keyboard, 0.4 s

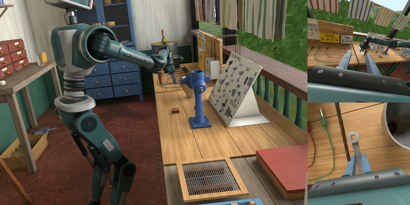R 85 479 1757, 23 97 7, 9 6 -99, 17. L -339 207 1970, 95 15 -28, -28 0 -96, 43. Base. Camera 560, -4 33 94, 99 11 0

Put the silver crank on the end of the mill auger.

R> a13 r61 s28 i9 q10 l4 x9
